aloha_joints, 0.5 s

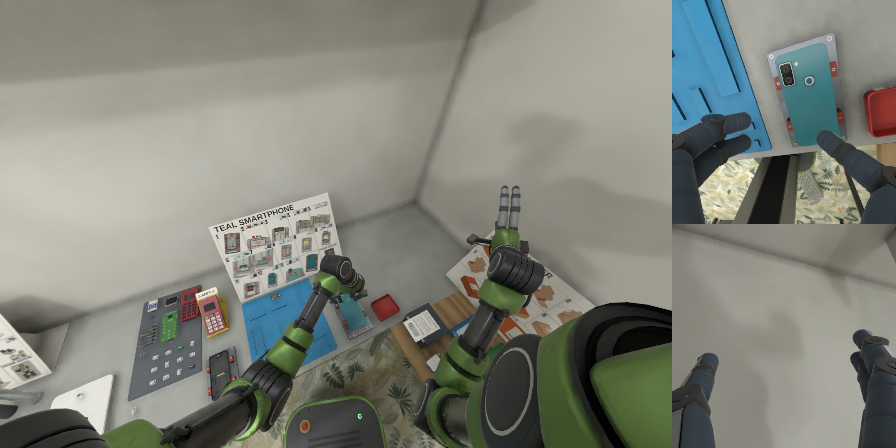R joints 41 0 138 1 -75 -19, 500 -539 1274, 87 -46 20, -3 34 94, 126, tips 0 -75 146, 12 74 147, -12 74 147. L joints -36 16 85 26 -84 123, 473 -96 889, 1 16 -99, -6 -99 -16, 60, tips 0 39 138, 12 -38 139, -12 -38 138. Torso joints 701. Base. Camera 112 -13 1707, 67 -9 -73, -13 -99 0
[-0.621, 0.280, 1.484, 0.452, -1.465, 2.153, 0.47, 0.000, 0.039, 0.138, 0.012, -0.038, 0.139, -0.012, -0.038, 0.138, 0.708, -0.005, 2.416, 0.012, -1.309, -0.330, 1.00, 0.000, -0.075, 0.146, 0.012, 0.074, 0.147, -0.012, 0.074, 0.147, 0.701, 0.000, 0.000, 0.000]

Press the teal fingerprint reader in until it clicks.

done
